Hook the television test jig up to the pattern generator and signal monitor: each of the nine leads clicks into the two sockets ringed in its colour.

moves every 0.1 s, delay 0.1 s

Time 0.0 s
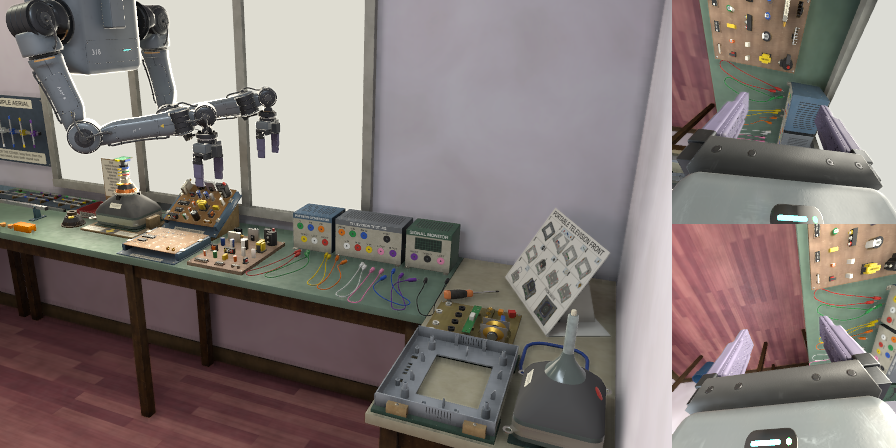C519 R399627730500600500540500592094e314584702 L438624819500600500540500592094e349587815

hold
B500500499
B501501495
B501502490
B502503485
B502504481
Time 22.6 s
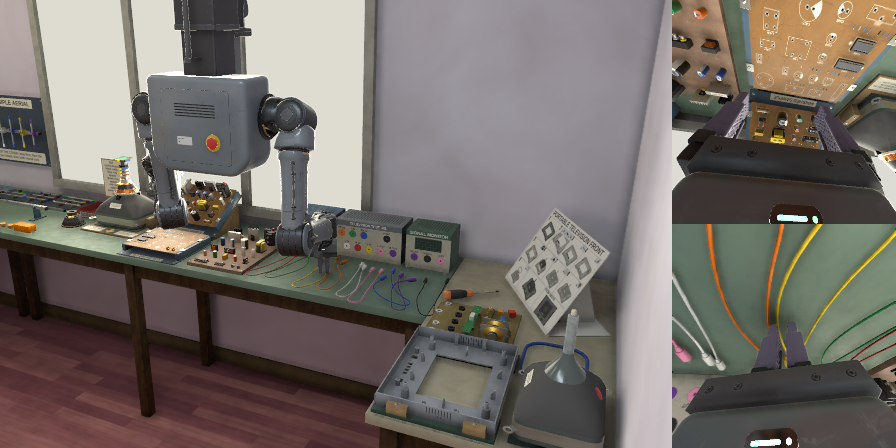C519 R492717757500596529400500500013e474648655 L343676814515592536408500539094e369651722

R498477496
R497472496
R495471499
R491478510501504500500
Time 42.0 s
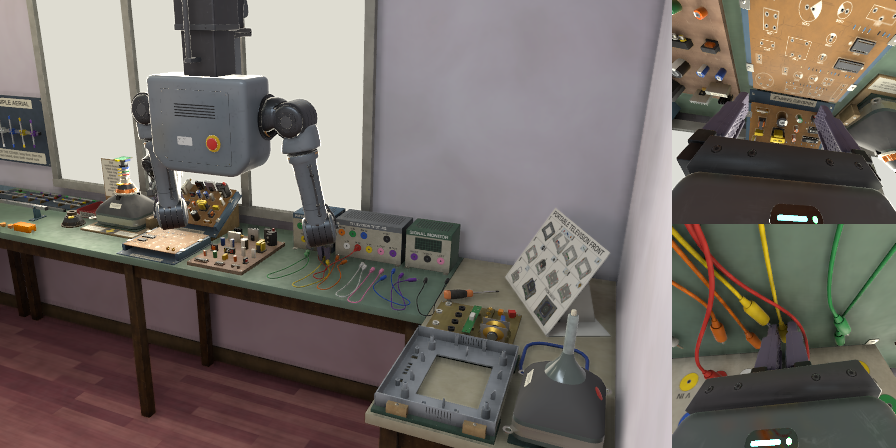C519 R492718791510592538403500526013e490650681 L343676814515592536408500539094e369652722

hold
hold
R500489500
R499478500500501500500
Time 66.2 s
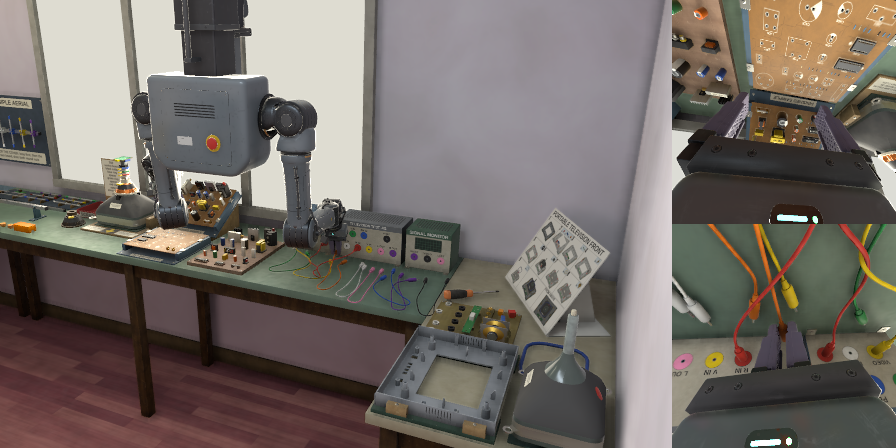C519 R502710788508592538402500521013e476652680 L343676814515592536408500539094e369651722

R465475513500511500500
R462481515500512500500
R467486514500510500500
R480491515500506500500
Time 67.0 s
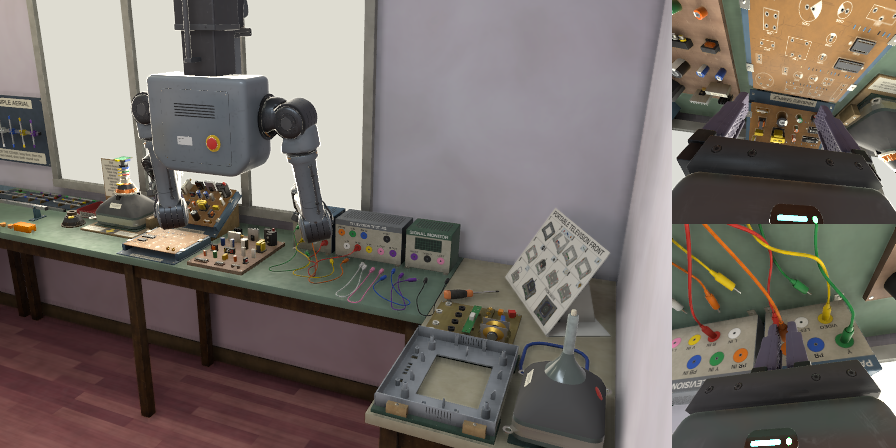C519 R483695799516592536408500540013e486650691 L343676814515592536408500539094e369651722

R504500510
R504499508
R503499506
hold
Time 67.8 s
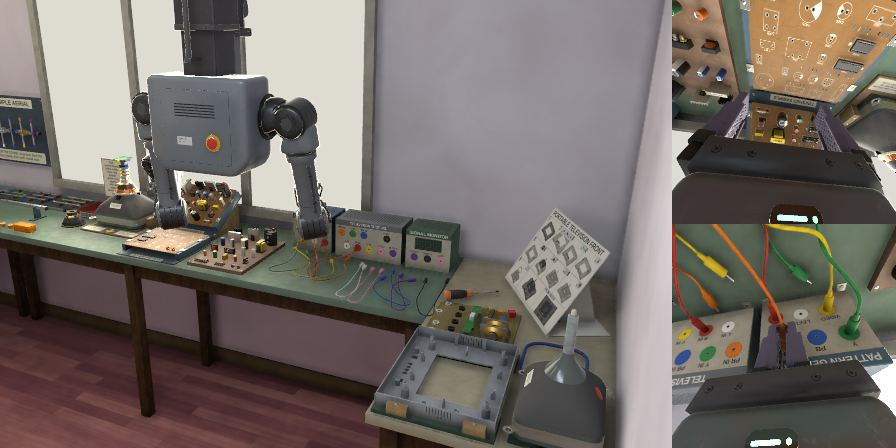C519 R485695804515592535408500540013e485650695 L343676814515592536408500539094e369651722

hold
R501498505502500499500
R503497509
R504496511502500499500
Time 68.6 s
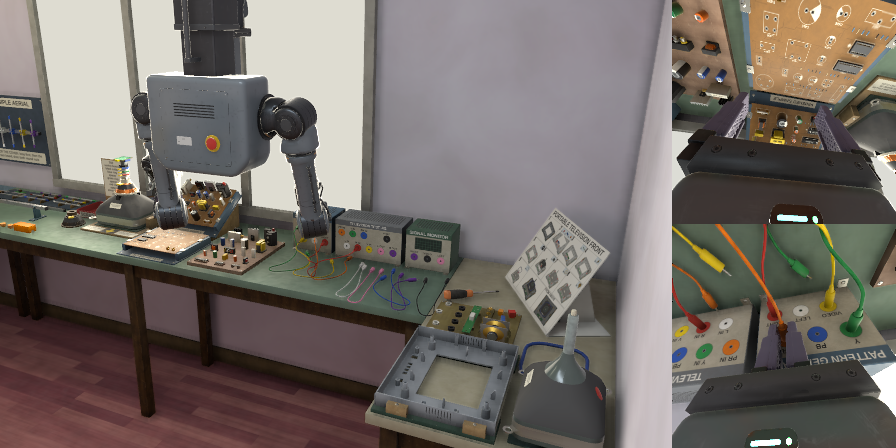C519 R486695806516592535408501540013e485649698 L343677813515592535408500539094e369651722

R507492517
R507493517
R506494515
R503497507503500500500
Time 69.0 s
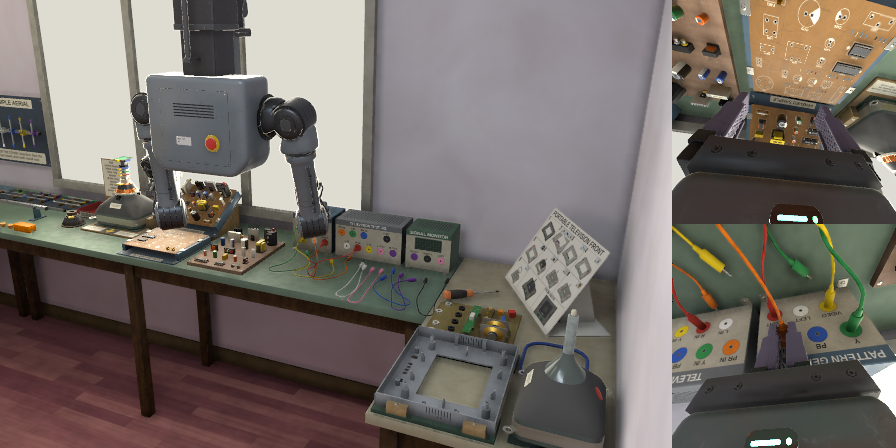C519 R486695806516592535408501540013e485649698 L342677813515592535408500539094e369651722

R499500500501500500500
R499501499500500500500
R499501499
hold
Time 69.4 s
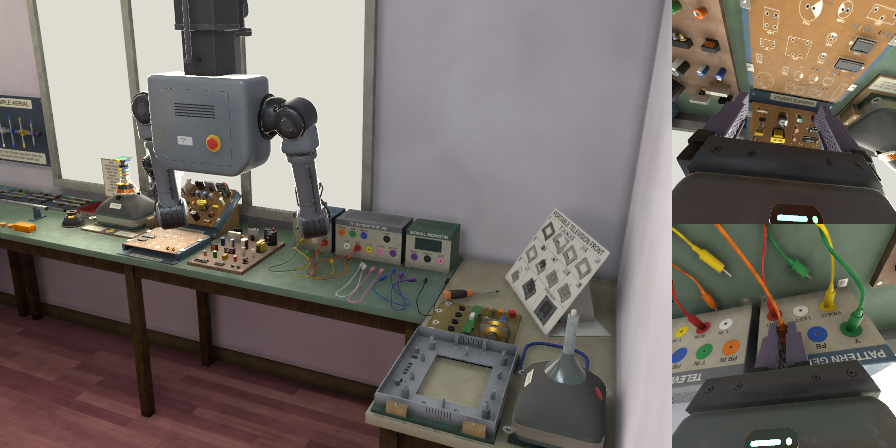C519 R486695806516592535408500540013e485650697 L343676814516592536408500539094e369651722

hold
R499501499500500500510
R499501499500500500508
hold
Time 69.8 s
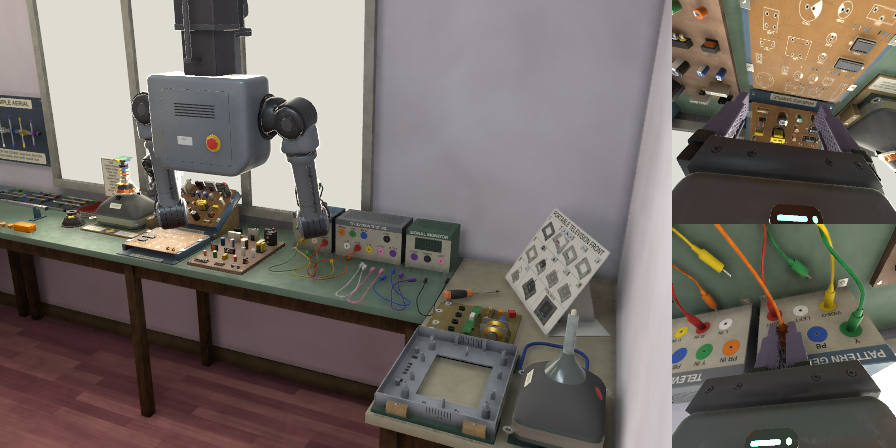C519 R486695806516592536408500540013e485650696 L343676814515592536408500539094e369651722

hold
R499500499
hold
R500498500
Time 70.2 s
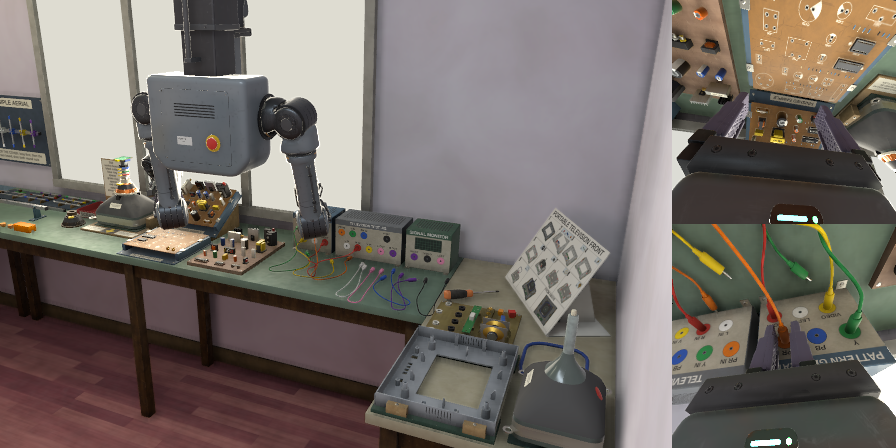C519 R486696805516592536408500540021e485650696 L343676814515592536408500539094e369651722

R499492497
R499485493
R505484488
R514488484
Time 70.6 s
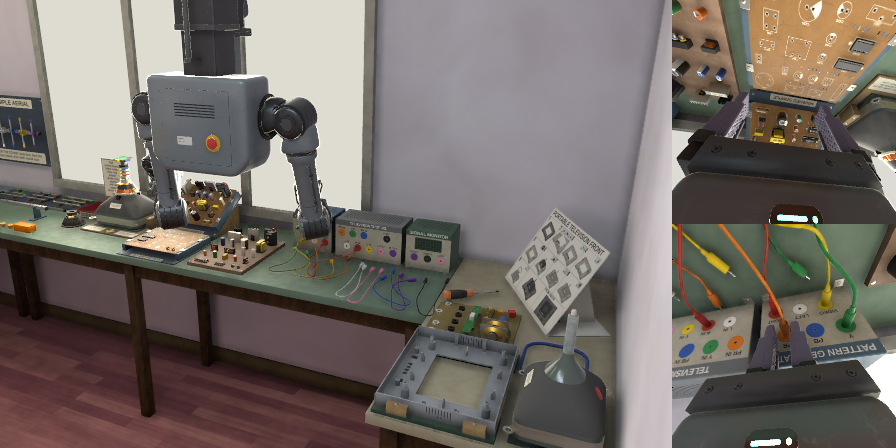C519 R486691803516592536408500540021e486650695 L343676814515592536408500539094e369651722

R524495479500502500500
R533501475500503500500
R537506473500502500500
R535510474500502500500
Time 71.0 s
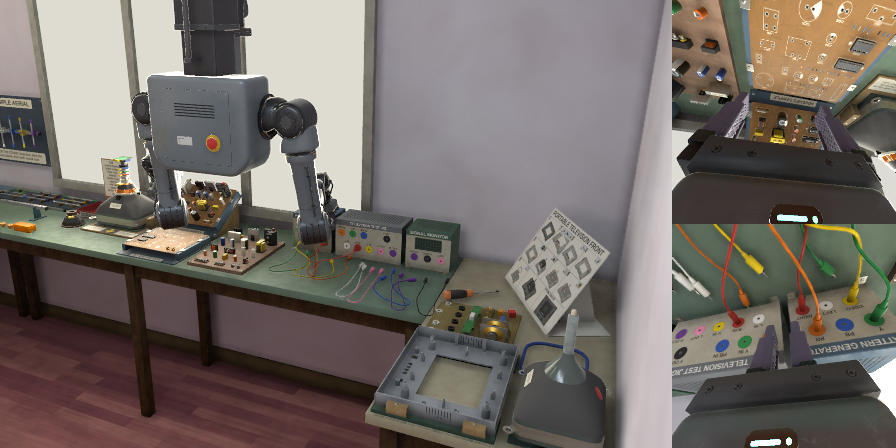C519 R498690794516592535409500542021e486651686 L343676814516592536408500539094e369651722

R530515478
R524518483
R517516488
R511510493
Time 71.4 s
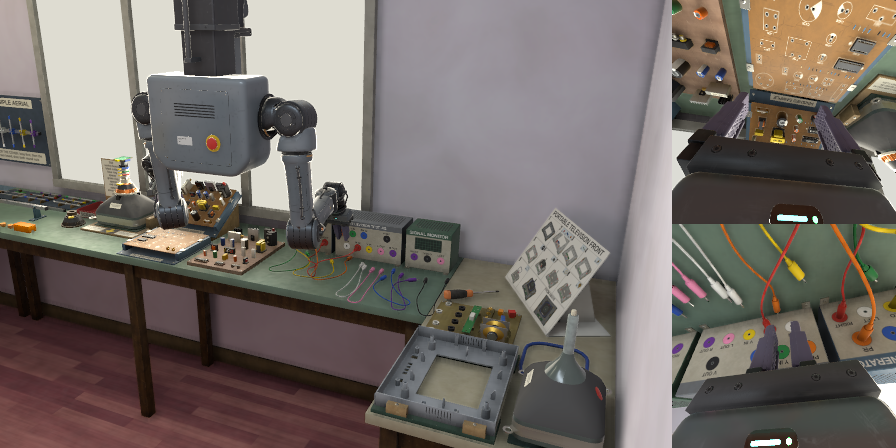C519 R510696785517592535410500544021e479652678 L343676814515592536408500539094e369651722

R505505497
hold
R500500500
hold
R500500500500501500504
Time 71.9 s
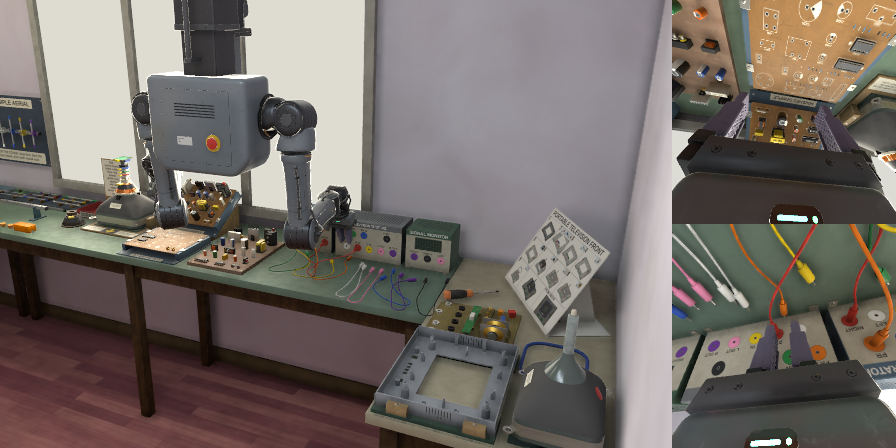C519 R512698783517592535410500544021e477652677 L343676814515592536408500539094e369651722

R499502501501503499500
R497504502502506498500
R495507502504510497500
R495509503505513497500
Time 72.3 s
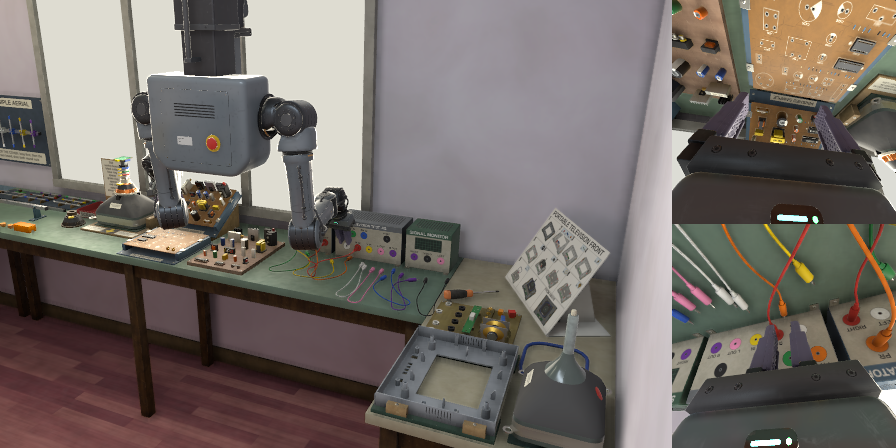C519 R511700784521591536413501550024e480652676 L343676814515592536408500539094e369651722

R495509502505513497500
R495508502504512497500
R496507502503510497500
R498507502503509497500
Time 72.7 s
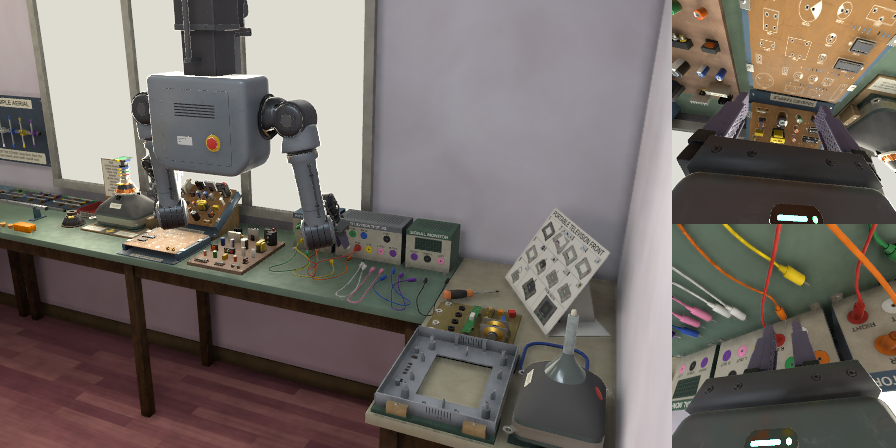C519 R509703785532587537424500565025e489650676 L343676814515592536408500539094e369651722

R500509502503507498500
R503513503502504499500
R506517505
R508519506500501500500
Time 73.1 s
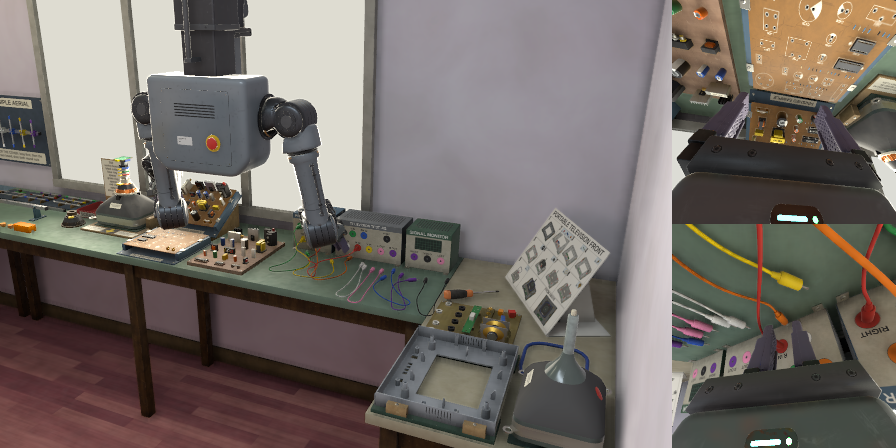C519 R510708786538585537431500572025e491650679 L343676814515592536408500539094e369651722

R509518506
R509515506
R508512505
R506509504
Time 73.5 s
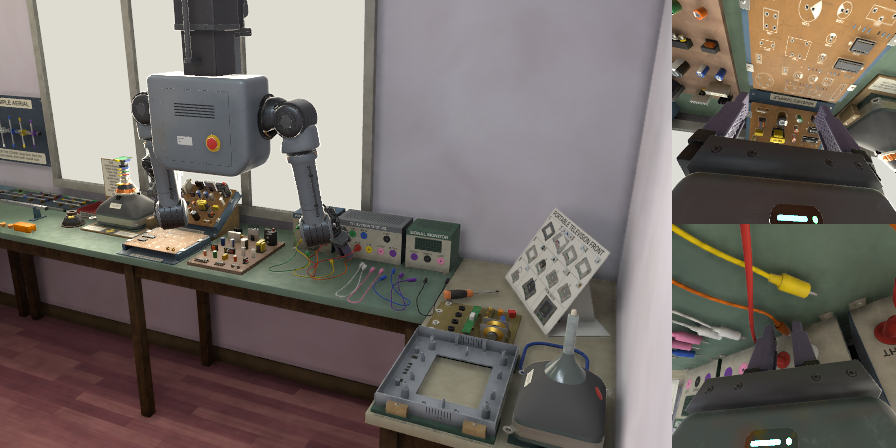C519 R514716789538585536431500573025e488651682 L343676814515592536408500539094e369651722

R504505503
R502501501
hold
R501500500500500500476
hold
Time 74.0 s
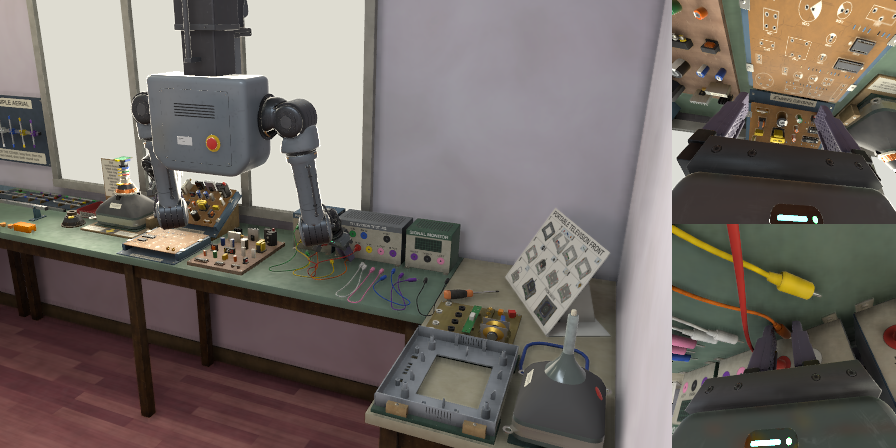C519 R515718790538585537431500572024e487651684 L343676814515592536408500539094e369651722

hold
hold
R500500500
hold
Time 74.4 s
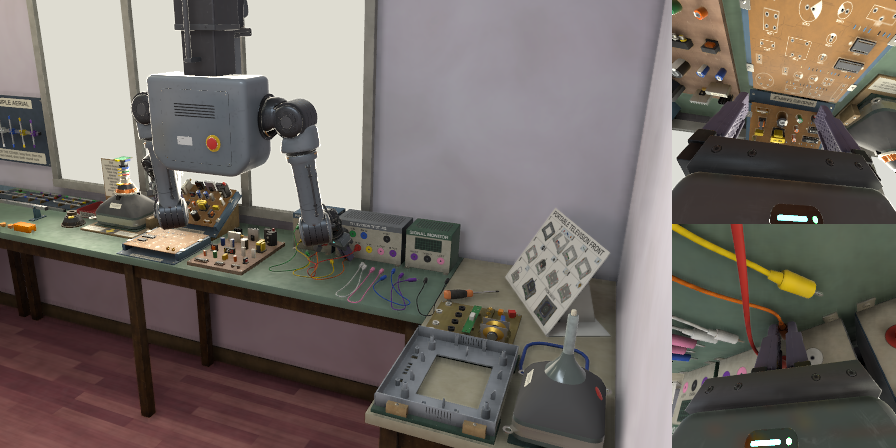C519 R515718790538585537431500573012e487651684 L343676814515592536408500539094e369651722

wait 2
R493493498
R487485496500499500500
R486482497500494500500
R488480499500489500500
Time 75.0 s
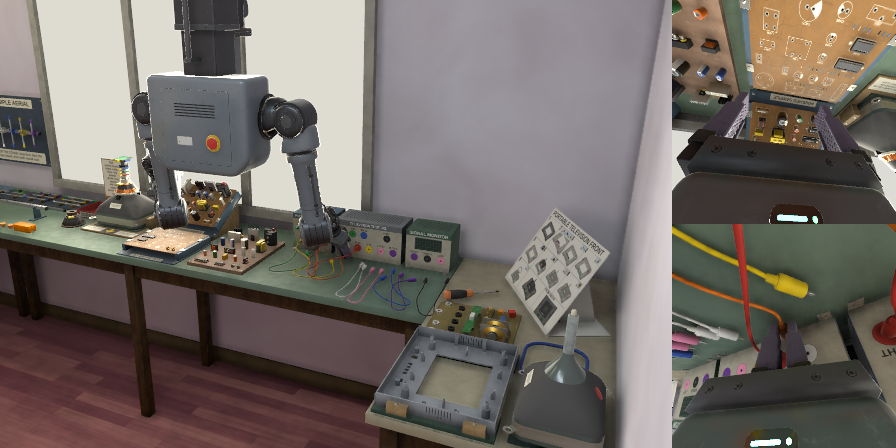C519 R512714789538585537431500572012e488651682 L343676814515592536408500539094e369651722

R489476500500485500500
R487473500500483500500
R486474500500484500500
R488477501500485500500
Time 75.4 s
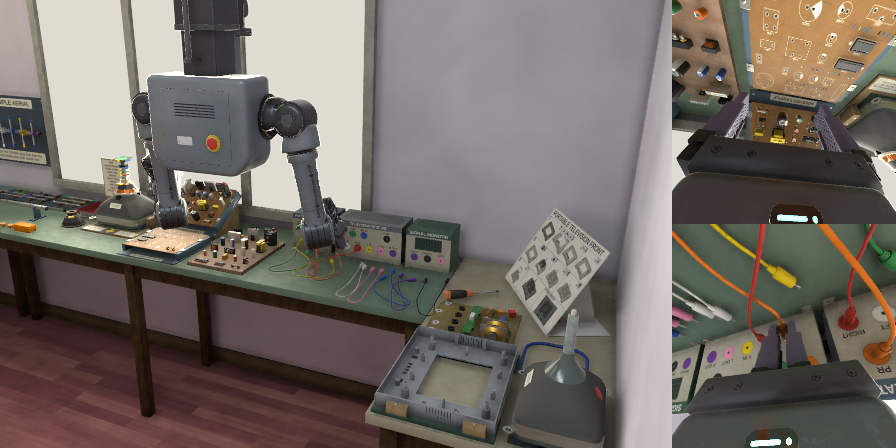C519 R506704789529585544417500556012e489650675 L343676814516592536408500539094e369651722

R492481503500489500500
R496487504500493500500
R501493508
R504497511500499500500
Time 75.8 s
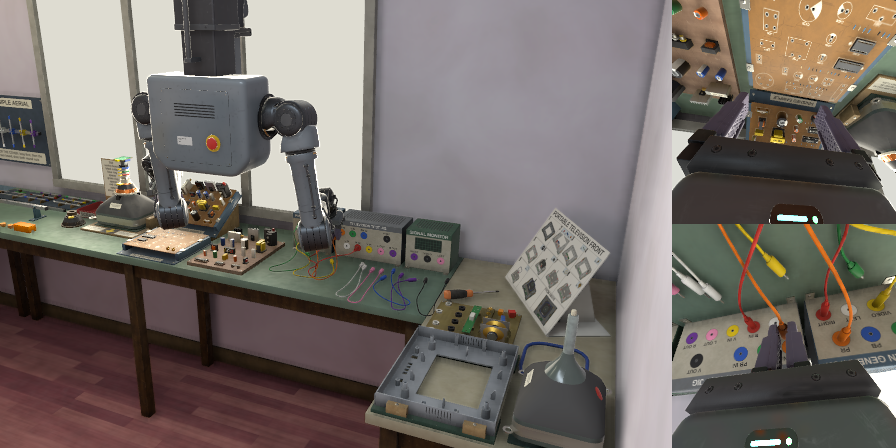C519 R503696789522585548409500541012e487651673 L343676814515592536408500539094e369651722

R505499511
R505500510
R504500508
R502499506501500500500
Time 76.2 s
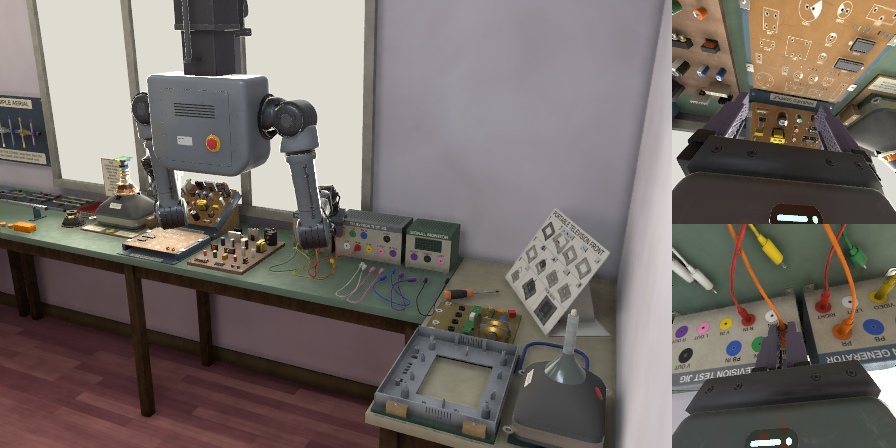C519 R505695794521585549408500540012e486651677 L343676814515592536408500539094e369651722

R501499504
hold
hold
hold
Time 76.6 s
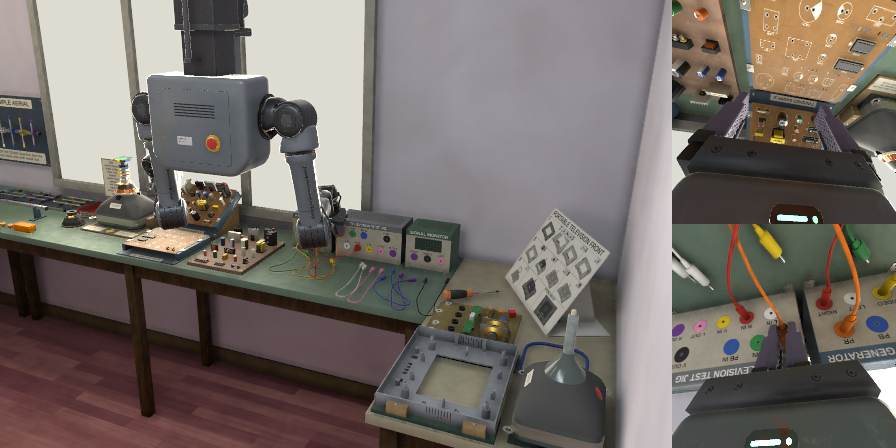C519 R505695795521585549408500540012e486651679 L343676814515592536408500539094e369651722

R502498505
R503497508501500499500
R504496511502500499500
R505494513504499499500
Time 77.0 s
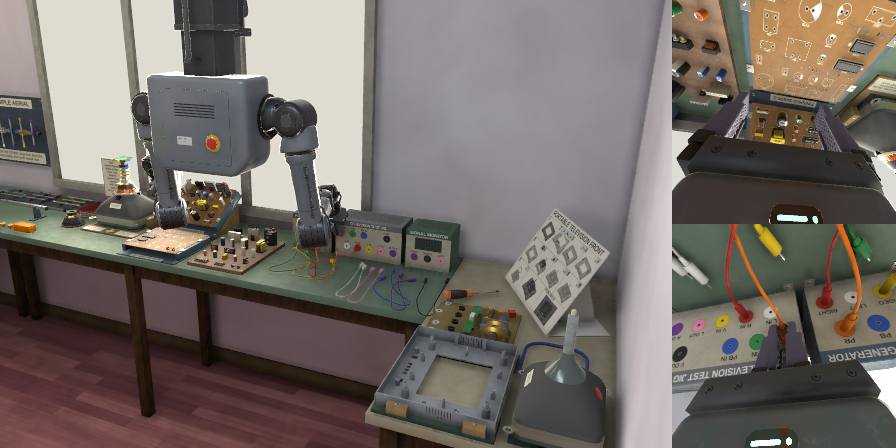C519 R506695796522585548408500540012e486651680 L343677814515592536408500539094e369651722

R505494513
R506493515504500499500
R507492517
R508492517505500498500
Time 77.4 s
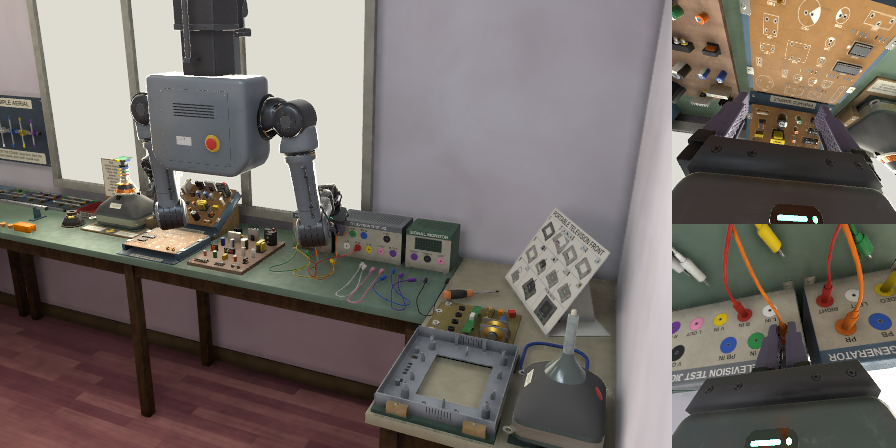C519 R506695797521585548408500540012e486651682 L342677813515592535408500539094e369651722

R507493517505500498500
R506494515
R503497508502500500500
R500500500500500501500
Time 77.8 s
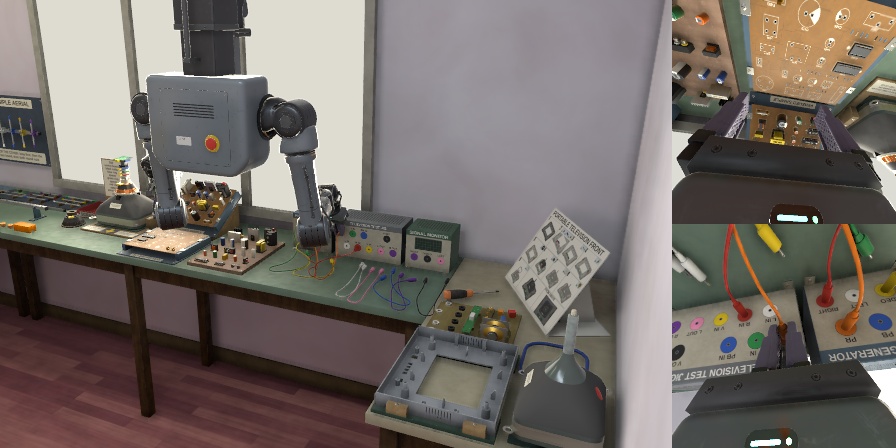C519 R506695797522585548408501540012e487651682 L342677813515592535408500539094e369651722

R499501499
hold
hold
R499501499500500500510
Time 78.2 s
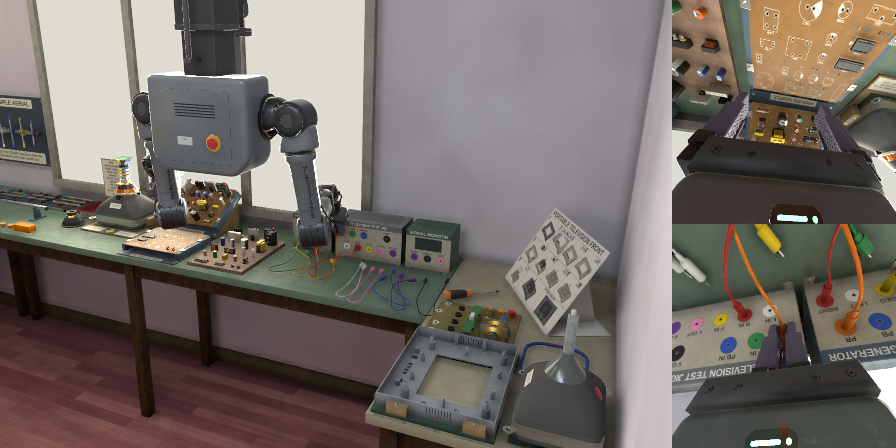C519 R506695797521585549408500540012e486651680 L343676814515592536408500539094e369651722

R499501499500500500509
hold
hold
hold
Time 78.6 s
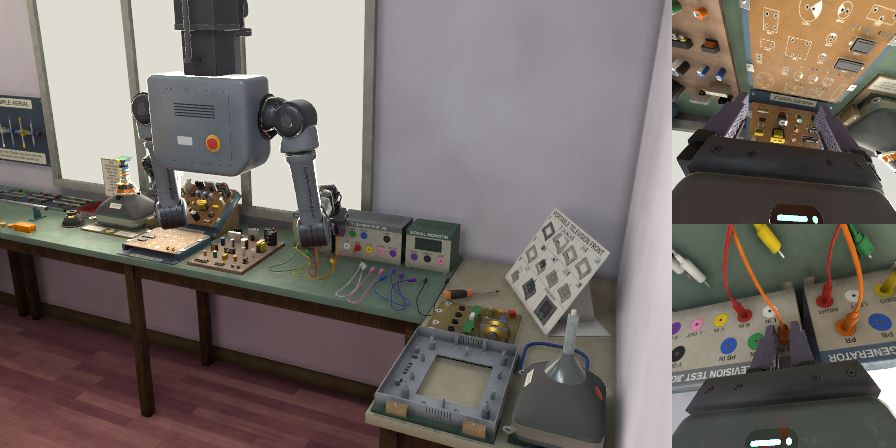C519 R506695797521585549408500540022e486651680 L343676814515592536408500539094e369651722

hold
R500495499
R498487495
R501484489499500501500
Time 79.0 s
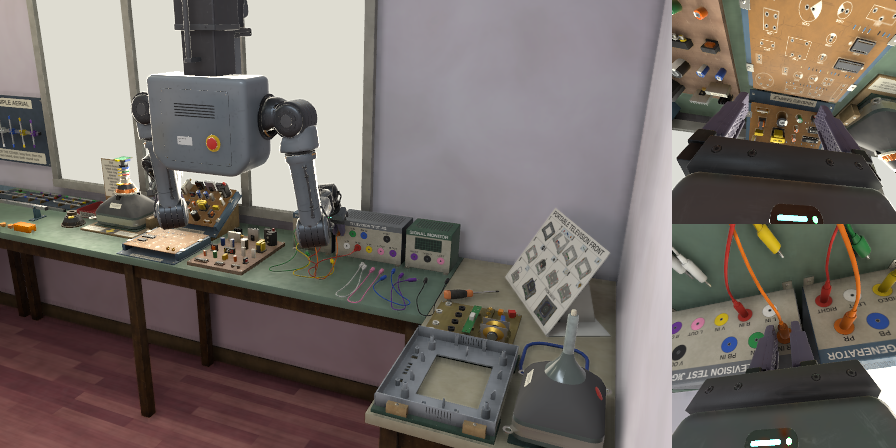C519 R505694796521585549408500540021e486651680 L343676814515592536408500539094e369651722

R507486483497500501500
R515492476495500502500
R524499470493500503500
R528509466492500504500
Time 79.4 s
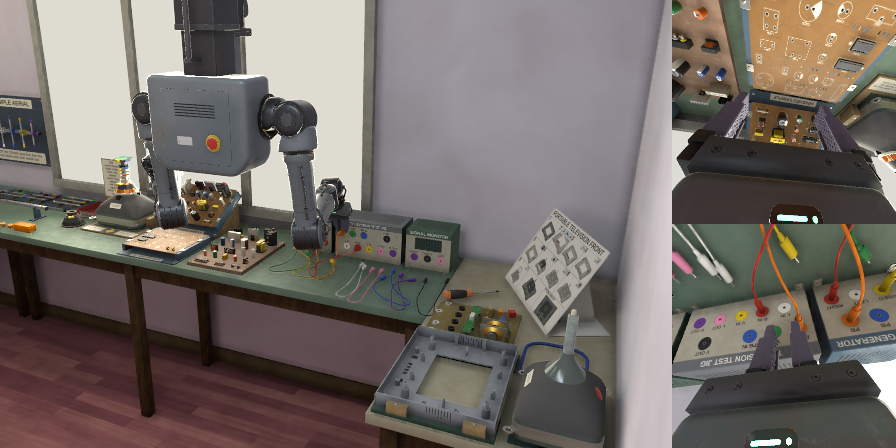C519 R510689788519588544408500540021e483651676 L343676814515592536408500539094e369651722

R528517466493499503500
R523523471495499502500
R519526479
R514523486
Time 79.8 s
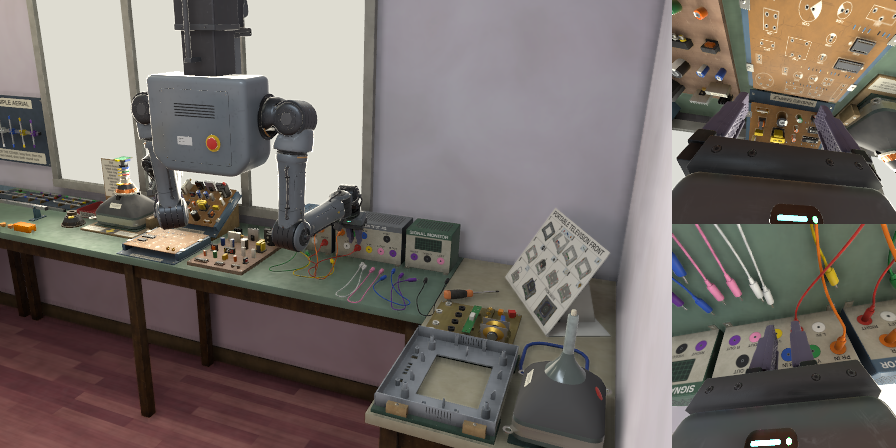C519 R522697774515592536408499539021e470652676 L343676814515592536408500539094e369651722

R509517490
R505510494
R502504498
hold
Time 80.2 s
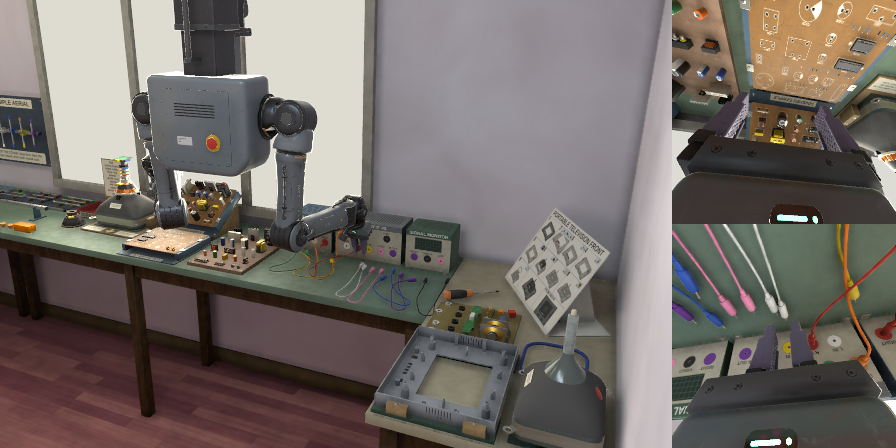C519 R525703770515592536408500539021e468652675 L343676814515592536408500539094e369651722

hold
R503502511500498500500
R507505522500496500500
R509509526500495500500
R508515521500495500500
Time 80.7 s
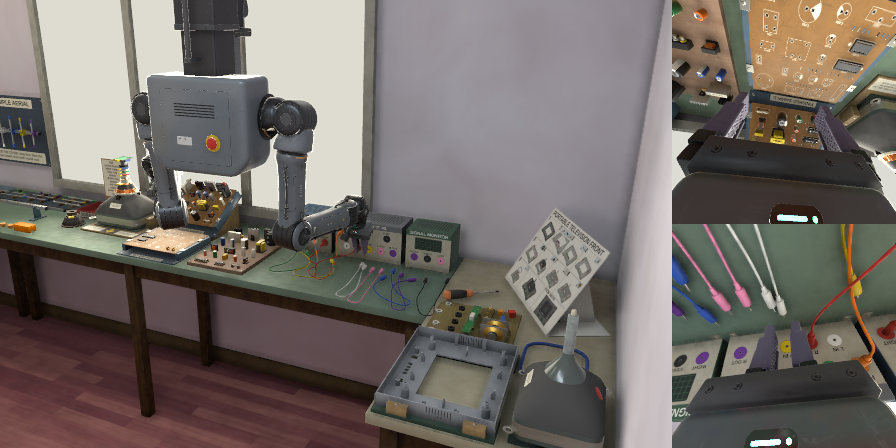C519 R527705775514592536407500536021e471652679 L343676814515592536408500539094e369651722

R504523512
R501527504
R500523500
R499516499
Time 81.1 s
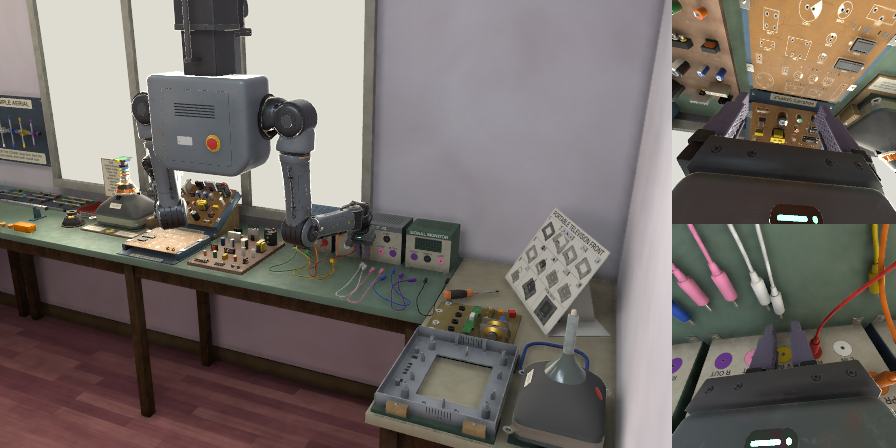C519 R529714781512592537405500532021e476652685 L343676814515592536408500539094e369651722

R498508495
R497502490
R496500487
R495500487
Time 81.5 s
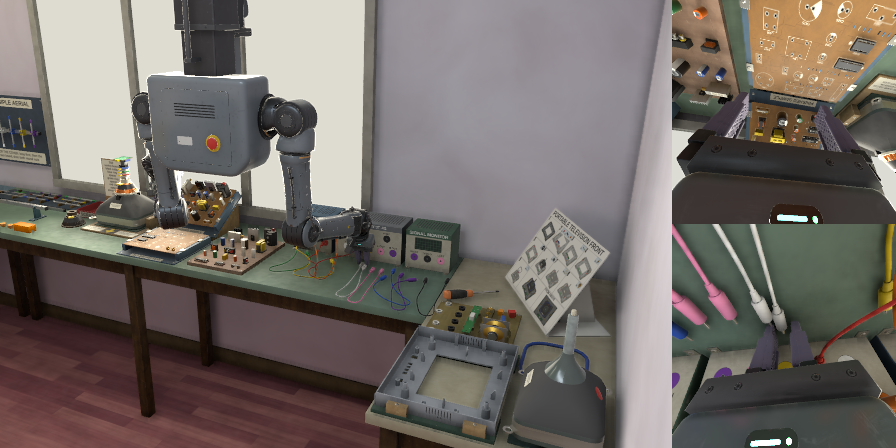C519 R528718779512592537405500532021e476652683 L343676814515592536408500539094e369651722

R495500488
R497500491500500500479
R499500495
R501500498
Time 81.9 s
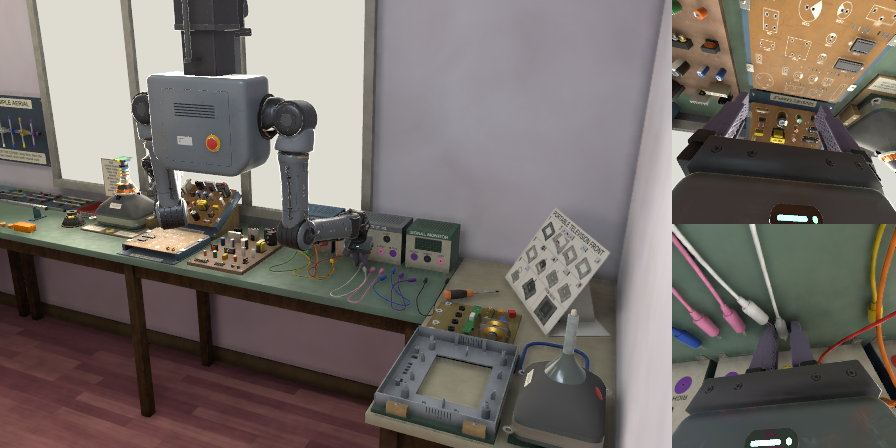C519 R526718774512592537405500532021e473652678 L343676814515592536408500539094e369651722

hold
hold
hold
hold
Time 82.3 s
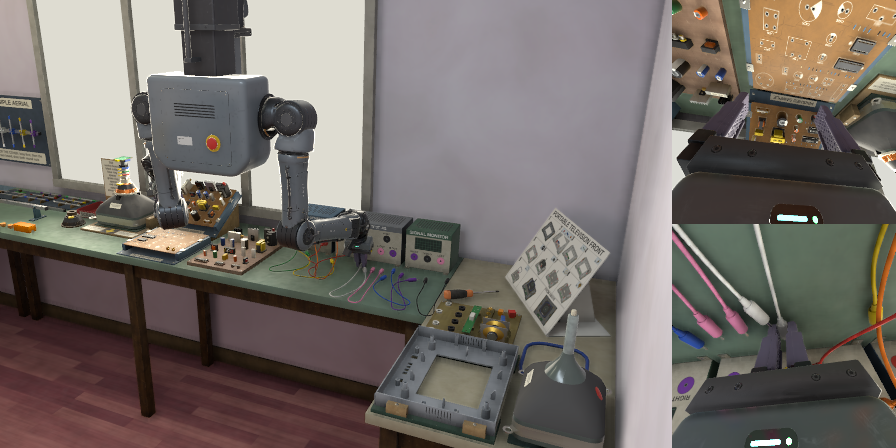C519 R527718774512592537405500532013e473652678 L343676814515592536408500539094e369651722

hold
hold
R500500500500500500510
R500500500500500500506
hold
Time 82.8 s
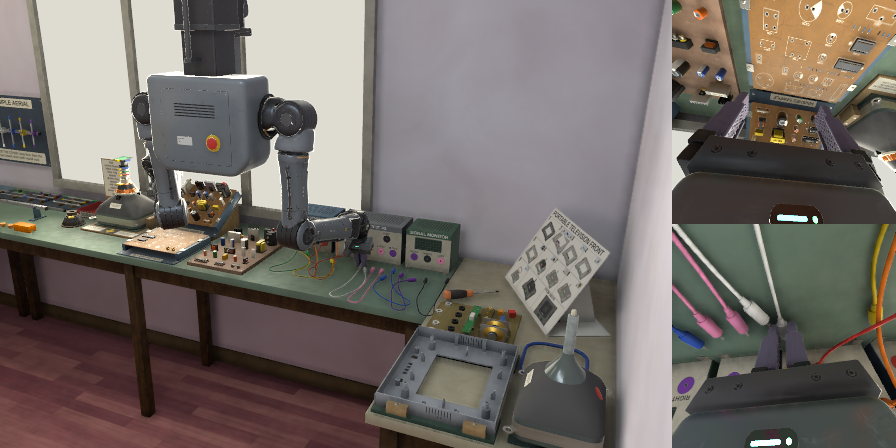C519 R527718774512592537405500532012e473652678 L343676814515592536408500539094e369651722

hold
hold
R499500497
R498500493500500500482
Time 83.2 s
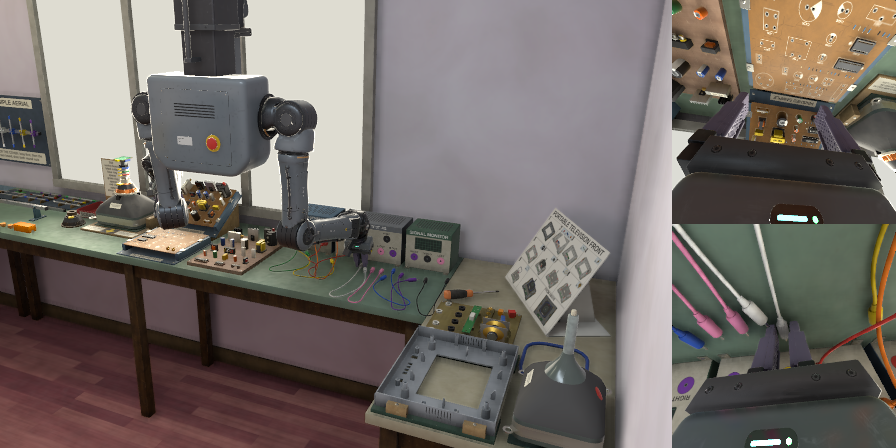C519 R527718773512592537405500532018e473652678 L343676814515592536408500539094e369651722

R498500493
hold
hold
R496501502
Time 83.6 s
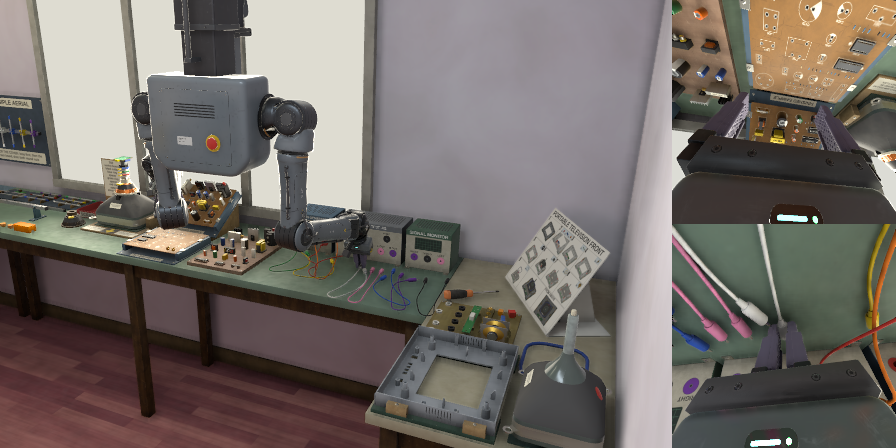C519 R526718771512592537405500532012e472652676 L343676814515592536408500539094e369651722

R492501504
R491501504
R492501503500500500510
R495501502500500500507
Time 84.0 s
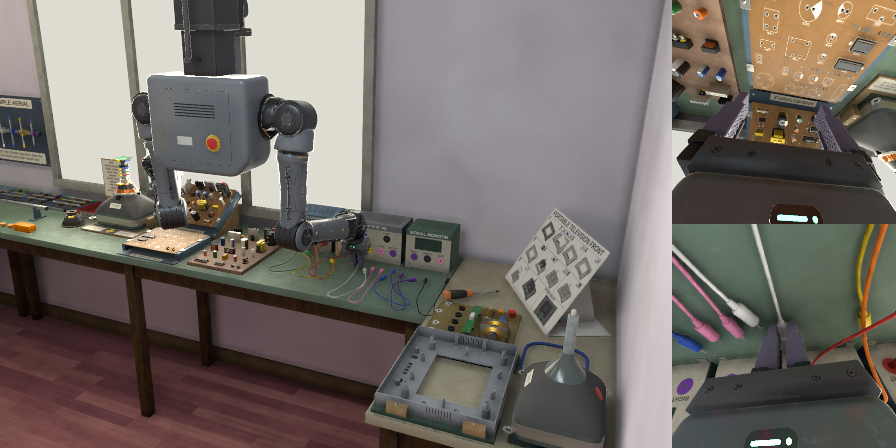C519 R523718773512592537405500532012e472652676 L343676814515592536408500539094e369651722

hold
hold
hold
R500499497
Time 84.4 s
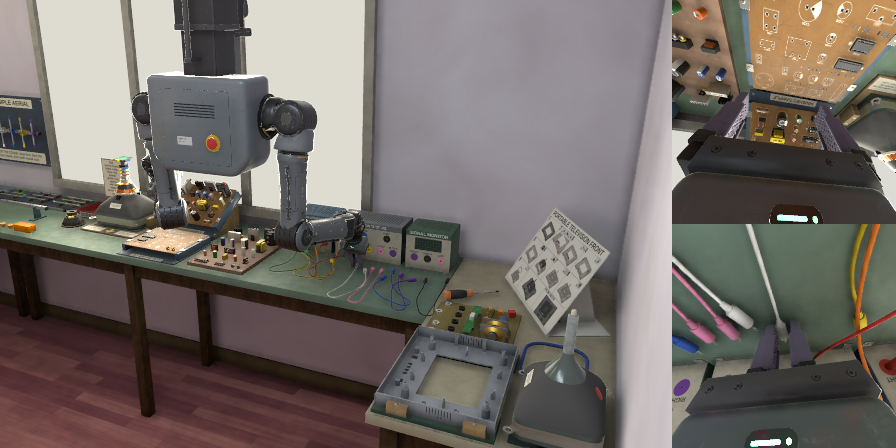C519 R522718773512592537405500532019e472652675 L343676814515592536408500539094e369651722

R498499495500500500481
R498500496
hold
hold
